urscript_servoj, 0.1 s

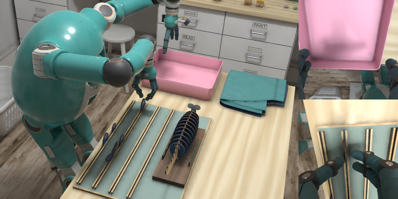R joints 116 44 -81 117 100 -82 96, 365 -14 90, 1 0 -100, 100 1 1, 12, tips 0 -15 145, 12 14 146, -12 15 146. L joints 77 85 -28 124 -71 109 -28, 373 287 189, 1 0 -100, 0 -100 0, 126, tips 0 75 145, 12 -74 147, -12 -74 147. Torso joints 439. Base. Camera 830 -1384 1062, -25 78 -57, 94 33 4
servoj([2.0201, 0.7744, -1.4155, 2.0489, 1.7445, -1.4235, 1.6827]) # right
rq_move(230) # right
set_thumb([0.000, -0.015, 0.145]) # right
set_index([0.012, 0.014, 0.146]) # right
set_middle([-0.012, 0.015, 0.146]) # right
servoj([1.3525, 1.4838, -0.4939, 2.1597, -1.2469, 1.9092, -0.4867]) # left
rq_move(0) # left
set_thumb([0.000, 0.075, 0.145]) # left
set_index([0.012, -0.074, 0.147]) # left
set_middle([-0.012, -0.074, 0.147]) # left
set_torso([0.439])
set_base([0.000, 0.000, 0.0000])

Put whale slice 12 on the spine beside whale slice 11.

servoj([2.0148, 0.7715, -1.4144, 2.0632, 1.7388, -1.4134, 1.6992]) # right
rq_move(229) # right
set_middle([-0.012, 0.015, 0.147]) # right
